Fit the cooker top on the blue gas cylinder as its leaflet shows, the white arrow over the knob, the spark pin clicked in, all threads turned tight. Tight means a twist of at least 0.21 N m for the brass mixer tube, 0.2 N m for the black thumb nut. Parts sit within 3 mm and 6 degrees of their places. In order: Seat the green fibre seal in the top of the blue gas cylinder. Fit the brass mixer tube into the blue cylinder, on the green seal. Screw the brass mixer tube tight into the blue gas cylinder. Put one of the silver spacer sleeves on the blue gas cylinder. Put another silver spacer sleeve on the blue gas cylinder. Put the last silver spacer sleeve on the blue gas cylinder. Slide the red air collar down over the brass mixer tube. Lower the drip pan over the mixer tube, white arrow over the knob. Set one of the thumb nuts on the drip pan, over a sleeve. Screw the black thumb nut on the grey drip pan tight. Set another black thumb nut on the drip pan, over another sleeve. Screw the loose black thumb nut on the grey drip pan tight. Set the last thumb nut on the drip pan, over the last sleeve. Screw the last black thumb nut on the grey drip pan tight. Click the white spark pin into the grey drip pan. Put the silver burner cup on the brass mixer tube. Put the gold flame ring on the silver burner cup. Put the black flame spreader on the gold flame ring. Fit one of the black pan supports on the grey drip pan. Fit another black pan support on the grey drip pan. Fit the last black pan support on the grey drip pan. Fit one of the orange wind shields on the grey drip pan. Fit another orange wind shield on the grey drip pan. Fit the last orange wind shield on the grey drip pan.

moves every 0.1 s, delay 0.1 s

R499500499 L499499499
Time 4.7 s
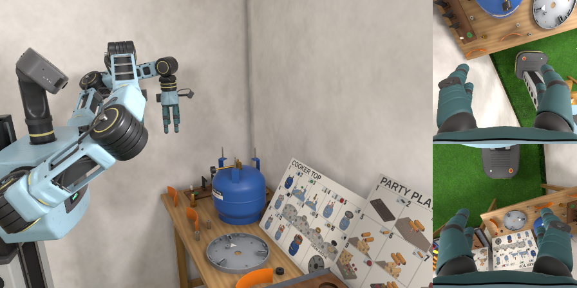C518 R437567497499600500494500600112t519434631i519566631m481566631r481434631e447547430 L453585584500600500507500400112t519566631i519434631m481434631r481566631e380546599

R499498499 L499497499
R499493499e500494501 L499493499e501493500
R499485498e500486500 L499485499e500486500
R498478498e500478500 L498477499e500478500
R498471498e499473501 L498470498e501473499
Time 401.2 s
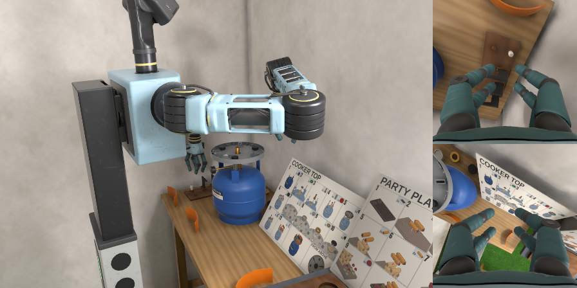C518 R554584529517596521577501436032t519476631i519524631m481524631r481476631e545545442 L463660650498600499432500574031t519524631i519476631m481476631r481524631e409555631

L483522498502488499500
L492513499501493499500
hold
hold
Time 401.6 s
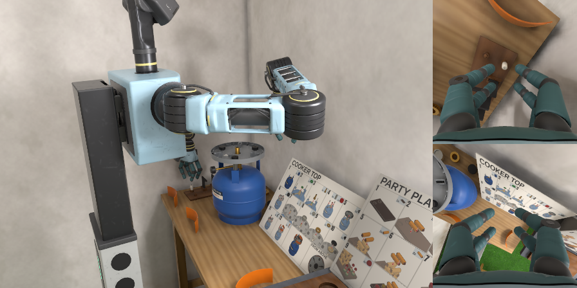C518 R554584529517596521577501436032t519476631i519524631m481524631r481476631e545545442 L459666650500600500425500566031t519524631i519476631m481476631r481524631e408556631

L499499499
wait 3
L497504495t500497499i500504499m500505499r500495499
L494509492t500487496i500520493m500521493r500479493
L492515489t500497499i500505499m500506498r500494498
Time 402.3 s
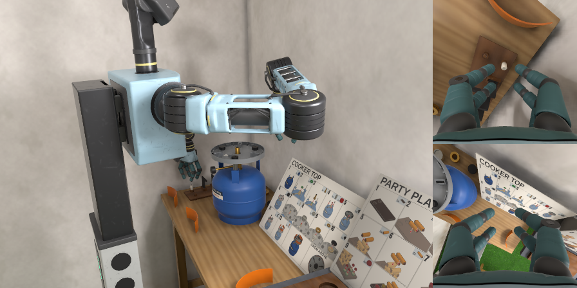C518 R554584529517596521577501436032t519476631i519524631m481524631r481476631e545545442 L459666650500600500425500566031t519523631i519477631m481476631r481524631e408556631

L491518489t500486495i500520492m500521491r500479491
L493518491t500504502i500494503m500495503r500505503
L497516495t500495499i500507498m500507498r500493498
L499515497t500507504i500489505m500488505r500512505
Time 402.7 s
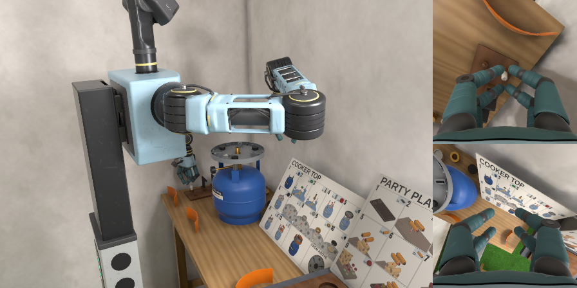C518 R554584529517596521577501436032t519476631i519524631m481524631r481476631e545545442 L456673647500600500425500566008t519514629i519490627m481491627r481509627e409559631

L499514499t500504502m500491503
L499512499
L499509499
L500506498
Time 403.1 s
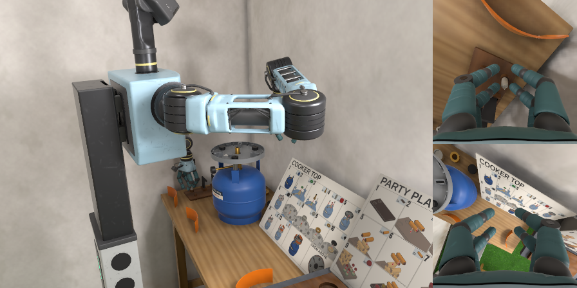C518 R554584529517596521577501436032t519476631i519524631m481524631r481476631e545545442 L456677647500600500425500566020t519519631i519482631m481482631r481518631e411563630

hold
hold
hold
hold
Lm500514497r500486497
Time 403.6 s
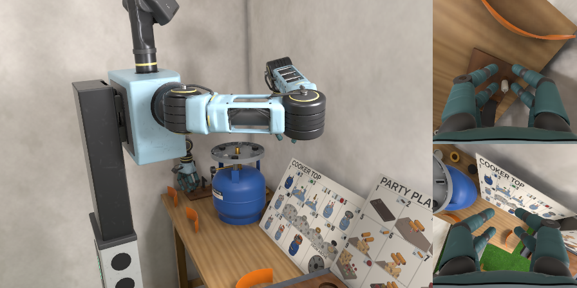C518 R554584529517596521577501436032t519476631i519524631m481524631r481476631e545545442 L456679646500600500425500566021t519519631i519481631m481481631r481519631e411563630

Lm500518493r500482493
Lm500517493r500482493
Lm500517492r500483492
Lm500517492r500483492
hold
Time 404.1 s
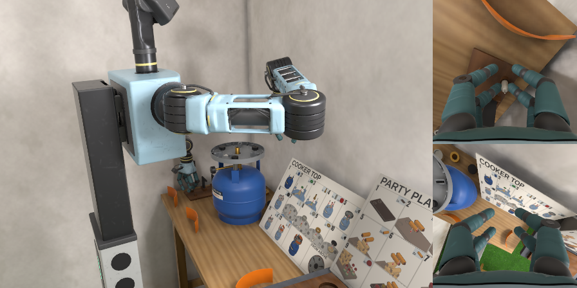C518 R554584529517596521577501436032t519476631i519524631m481524631r481476631e545545442 L456679646500600500425500566021t519519631i519481631m481488629r481512629e411563630

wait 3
L499491499
L500483499
L505474499500501500500
L512468499
L525461499500502500500
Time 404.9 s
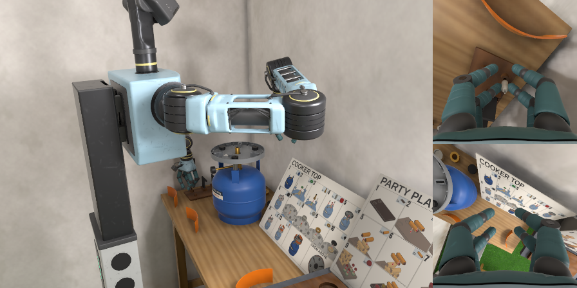C518 R554584529517596521577501436032t519476631i519524631m481524631r481476631e545545442 L456675646500600500425500566021t519519631i519481631m481488629r481512629e410560631

L539456498500502500500
L552451497500503500500
L561448497500503500500
L566446497500503500500e528504504
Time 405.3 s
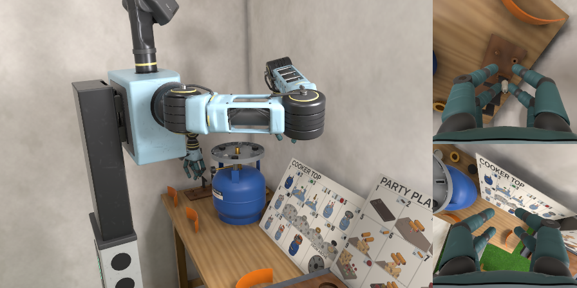C518 R554584529517596521577501436032t519476631i519524631m481524631r481476631e545545442 L467661647500600500426500568021t519519631i519481631m481488629r481512629e410557631

L567445497500503500500
L568445497500503500500
L567444496500503500500
L565442492500503500500
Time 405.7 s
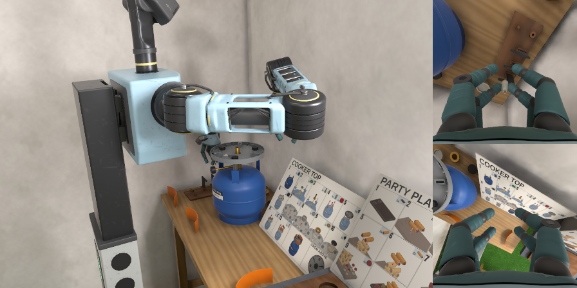C518 R554584529517596521577501436032t519476631i519524631m481524631r481476631e545545442 L492641647499600500429500570021t519519631i519481631m481488629r481512629e423559633

L561439487501503500500
L552436478501503500500
L541433468501503499500e535487498
L526432457500503499500
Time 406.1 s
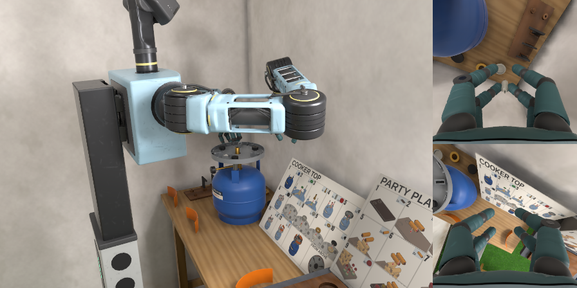C518 R554584529517596521577501436032t519476631i519524631m481524631r481476631e545545442 L510624644499600500431499572021t519519631i519481631m481488629r481512629e435559633

L512433449500504500500
L498437443
L487441439500503500500
L480444436499503500500
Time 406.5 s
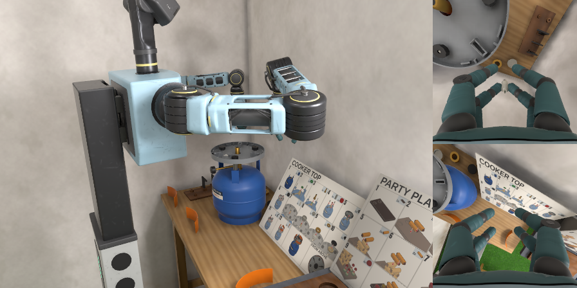C518 R554584529517596521577501436032t519476631i519524631m481524631r481476631e545545442 L517600627500600501434499575021t519519631i519481631m481488629r481512629e441553633

L476446435499503500500
L474448433499503501500e510481499
L473456432499503501500e514473498
L473477430499504501500e515477497
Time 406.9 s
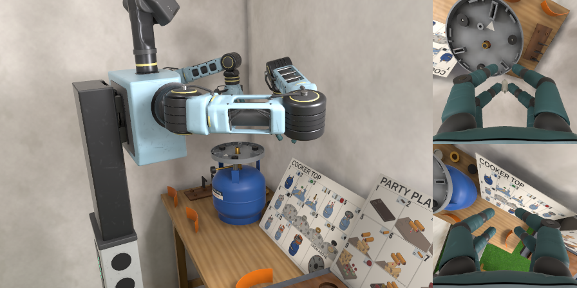C518 R554584529517596521577501436032t519476631i519524631m481524631r481476631e545545442 L510582606501600501437500577021t519519631i519481631m481488629r481512629e443547633

L474504433499503501500e515489496
L479534448499503501500
L486556466498503501500
L492563483498503501500
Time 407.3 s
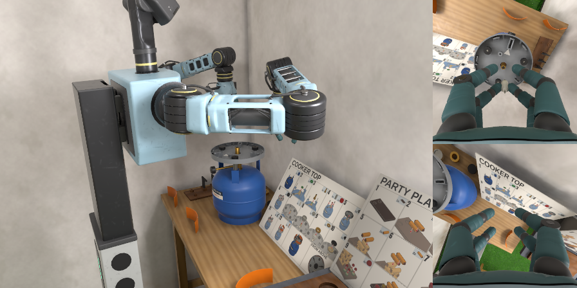C518 R554584529517596521577501436032t519476631i519524631m481524631r481476631e545545442 L504583585501600502440499580021t519519631i519481631m481488629r481512629e446546632

L495559492
L496545497
L497532498499501500500
L498518499
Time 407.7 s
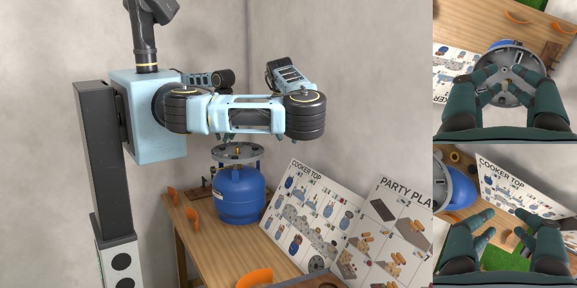C518 R554584529517596521577501436032t519476631i519524631m481524631r481476631e545545442 L503602583499600500441499581021t519519631i519481631m481488629r481512629e445553632

hold
hold
hold
hold
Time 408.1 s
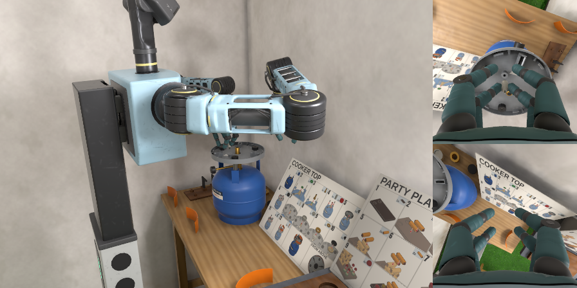C518 R554584529517596521577501436032t519476631i519524631m481524631r481476631e545545442 L503605583500600500442500581021t519519631i519481631m481488629r481512629e445554632

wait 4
L499504499
L499508499
L500512499
L500513499
L500512499
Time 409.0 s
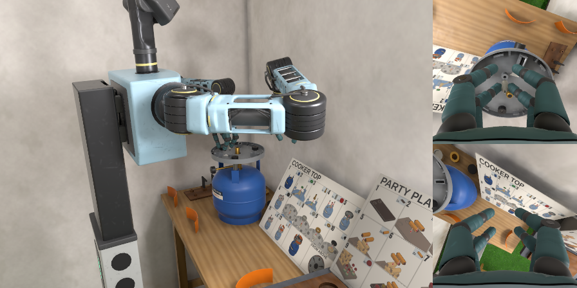C518 R554584529517596521577501436032t519476631i519524631m481524631r481476631e545545442 L503608582500600500442500581021t519519631i519481631m481488629r481512629e445555632

L499509499
L499506500
L499503500
hold
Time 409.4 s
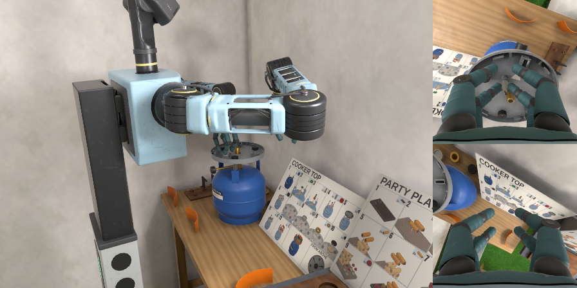C518 R554584529517596521577501436032t519476631i519524631m481524631r481476631e545545442 L503611582500600500442500581021t519519631i519481631m481488629r481512629e445556632

hold
L499502499
L499504499
L499505499
